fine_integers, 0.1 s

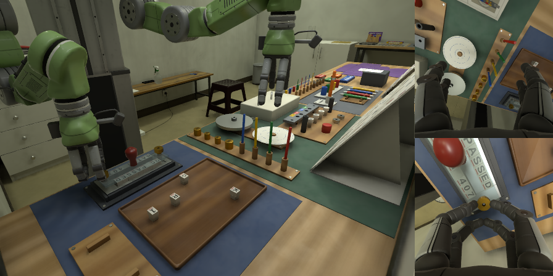R 363 -91 862, 0 0 -100, 98 -19 0, 19, tips 18 -17 147, 18 18 146, -18 5 143, -18 -7 143. L 466 364 996, 0 0 -100, 57 -82 0, 126, tips 18 74 147, 18 -74 147, -18 -74 147, -18 74 147. Base. Camera 883 -100 1172, -76 46 -45, 53 85 -3
36309,-9062,86227,24182,20014,-43,1915,1800,-1710,14673,1842,1806,14631,-1842,539,14293,-1842,-696,14284,46551,36404,99566,-29949,-9443,-1,12610,1842,7400,14657,1842,-7405,14655,-1842,-7406,14655,-1842,7408,14654,0,0,0

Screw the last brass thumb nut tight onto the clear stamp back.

36169,-8986,86185,25033,18941,-64,401,1817,-427,14175,1842,189,14028,-1842,13,14074,-1842,-190,14073,46565,36400,99562,-29938,-9439,-9,12610,1842,7401,14657,1842,-7409,14653,-1842,-7409,14653,-1842,7409,14653,4,12,1
